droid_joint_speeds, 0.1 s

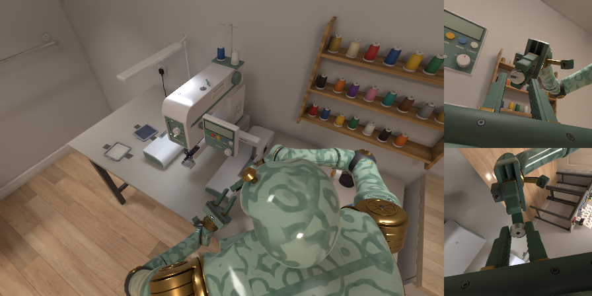R joints 69 42 -75 125 96 -58 75, 372 2 276, 4 76 -65, -31 63 71, 22. L joints 27 31 -74 89 -128 -80 27, 365 29 248, 29 -63 72, -91 -41 1, 33. Torso joints 384. Base. Camera -61 180 1014, 65 -19 -74, -29 -96 -1

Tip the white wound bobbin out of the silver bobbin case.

[0.00, 0.00, 0.00, 0.00, 0.00, 0.00, 0.00, 0.83, 0.00, -0.04, 0.04, 0.06, 0.02, 0.14, -0.16, 0.73, 0.000, 0.000, 0.000, 0.00]
